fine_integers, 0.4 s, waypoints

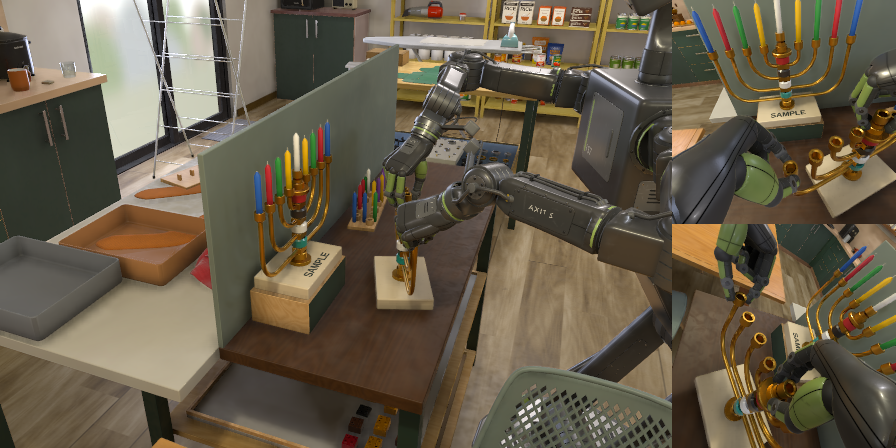R 491 35 1033, 0 -1 -100, 74 68 0, 16, tips 18 30 124, 24 62 125, 6 61 124, -10 43 56, -22 42 51. L 481 199 1033, -4 -50 -87, -100 7 0, 7, tips 17 -31 125, 17 -60 125, 7 -45 63, -10 -43 56, -22 -42 51. Base. Camera 571 1165 1542, 6 -89 -45, -100 -6 0
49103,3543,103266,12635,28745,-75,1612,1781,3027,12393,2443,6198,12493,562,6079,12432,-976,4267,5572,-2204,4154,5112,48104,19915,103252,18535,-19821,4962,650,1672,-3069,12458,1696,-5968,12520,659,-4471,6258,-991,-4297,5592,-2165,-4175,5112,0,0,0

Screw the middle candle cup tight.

49106,3539,103228,12601,28825,-100,1901,1893,2774,12397,2426,6488,12489,557,6315,12441,-992,4213,5622,-2136,4071,5178,48136,19846,103286,18518,-19837,4961,0,1790,-4821,11924,1877,-4281,11884,656,-4479,6259,-1003,-4325,5573,-2097,-4087,5179,-2,-3,-2
